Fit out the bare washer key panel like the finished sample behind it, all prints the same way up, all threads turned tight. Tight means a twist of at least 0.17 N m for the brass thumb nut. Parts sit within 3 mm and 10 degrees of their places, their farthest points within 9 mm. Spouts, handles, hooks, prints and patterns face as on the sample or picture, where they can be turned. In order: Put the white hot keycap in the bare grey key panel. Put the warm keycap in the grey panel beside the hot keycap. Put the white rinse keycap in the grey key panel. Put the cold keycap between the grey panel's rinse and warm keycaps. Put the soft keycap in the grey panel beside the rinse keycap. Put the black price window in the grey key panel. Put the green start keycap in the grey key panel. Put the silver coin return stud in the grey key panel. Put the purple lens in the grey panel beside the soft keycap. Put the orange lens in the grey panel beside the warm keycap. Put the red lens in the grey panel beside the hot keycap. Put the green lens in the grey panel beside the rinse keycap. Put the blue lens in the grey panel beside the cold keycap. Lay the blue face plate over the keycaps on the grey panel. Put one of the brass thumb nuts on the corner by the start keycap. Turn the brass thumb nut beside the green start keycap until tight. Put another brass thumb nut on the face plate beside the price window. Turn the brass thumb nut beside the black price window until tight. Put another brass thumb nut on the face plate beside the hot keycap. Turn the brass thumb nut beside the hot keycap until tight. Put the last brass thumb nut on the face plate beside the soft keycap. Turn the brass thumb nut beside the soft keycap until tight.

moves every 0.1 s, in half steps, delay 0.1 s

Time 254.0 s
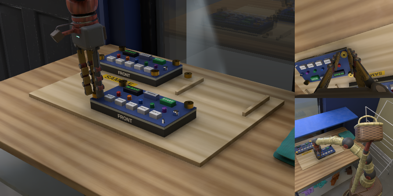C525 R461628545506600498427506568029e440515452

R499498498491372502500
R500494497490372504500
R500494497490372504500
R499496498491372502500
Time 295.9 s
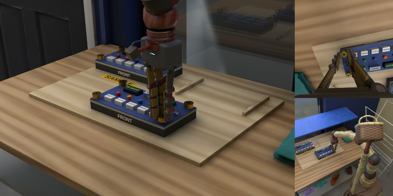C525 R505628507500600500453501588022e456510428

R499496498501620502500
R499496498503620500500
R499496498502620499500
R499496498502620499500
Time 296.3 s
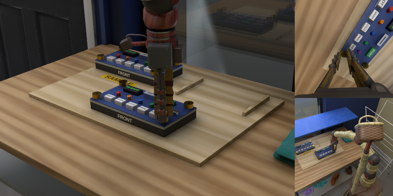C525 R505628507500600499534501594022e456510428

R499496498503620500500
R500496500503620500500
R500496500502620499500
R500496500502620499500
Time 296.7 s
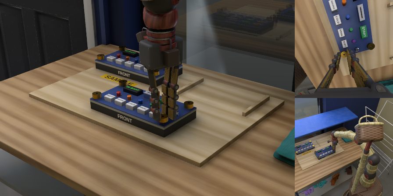C525 R505628507499600499592501538022e456510428

R500496500502616499510
R502496499502594499507
R502496499502564499500
hold
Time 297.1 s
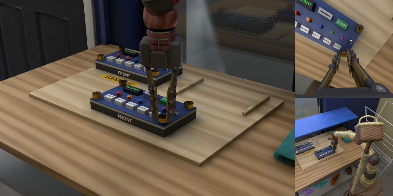C525 R505628507499600500597501474022e456510428

R500496497500498497500
R497496497499470498500
R497494497500446500500
R500494497500414500500
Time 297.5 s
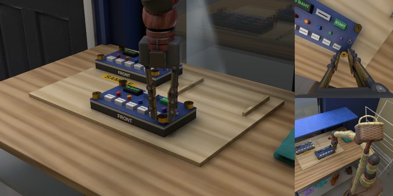C525 R505628507500600499599500489029e456510428

R500496497500388500500
R499496498500376500500
R500496497500372500500
R500496497500372500500
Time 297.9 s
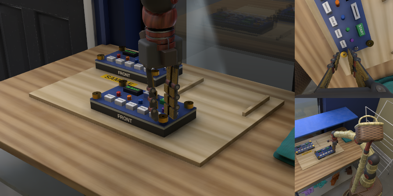C525 R505628507500600500576500565029e456509428

R500496497498370501500
R500496497498372501500
R500496497500372500500
R499496496501372502500
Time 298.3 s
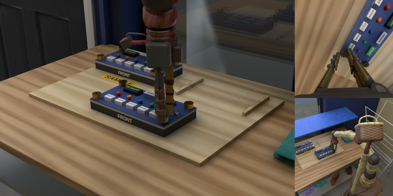C525 R505628507500600500497500600029e456509428

R500496497500370500500
R500498497498370501500
R499498498498372501500
R499496498500372500500
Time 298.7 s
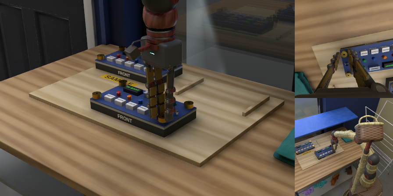C525 R505628507499600499420500560029e456509429

R499494498500372500500
R500494497500370500500
R500496497500372500500
R500498497500372500500
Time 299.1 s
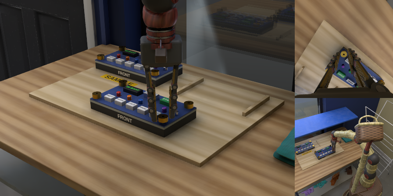C525 R505628507500600500403500476029e456508429

R499498498500372500500
R499496498500370500500
R499496498500370500500
R499496498500372500500
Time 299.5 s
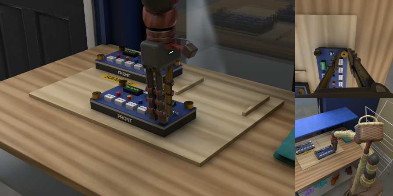C525 R505628507500600500458500409029e456508429

R499498498500372500500
R499496496500372500500
R499496496500376500487
R500496497500402500500
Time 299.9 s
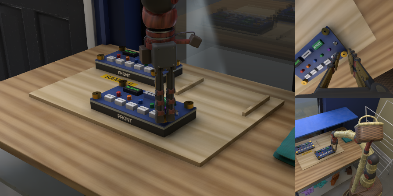C525 R505628507500600500543500410029e456508429

R500496497500432500500
R499496498500466500500
hold
R499496498500498500500
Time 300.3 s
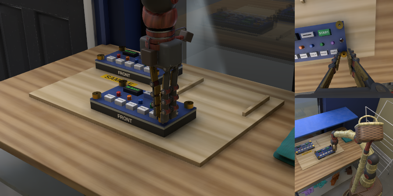C525 R505628507500600500569500428023e456508429

hold
R500496497500500500492
hold
hold
